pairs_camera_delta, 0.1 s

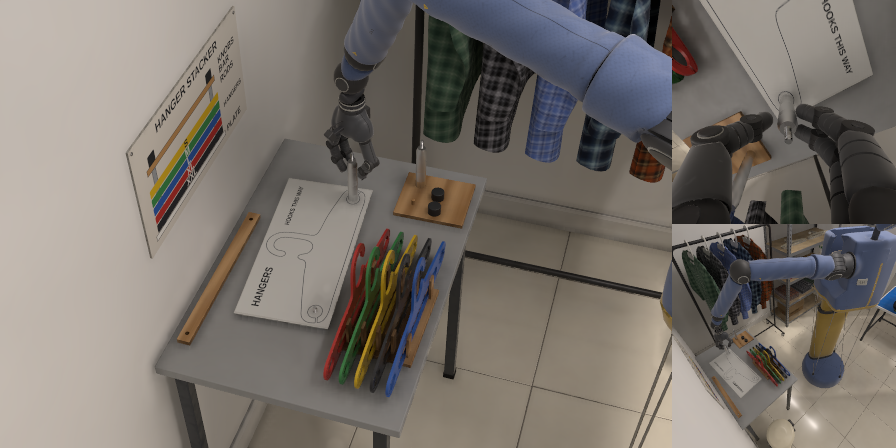R 43 -137 2413, 4 71 71, -67 -50 54, 28, tips 0 -26 177, 15 25 178, -15 25 178. Base. Camera 2504, -3 -71 -71

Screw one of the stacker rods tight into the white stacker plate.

position x=+0 y=+0 z=+0 grip=-7 thumb thumb_x=+0 thumb_y=+5 thumb_z=+0 index index_x=+0 index_y=-5 index_z=+0 middle middle_x=+0 middle_y=-5 middle_z=+0 | base forward=+0 left=+0 turn_left=+0.0
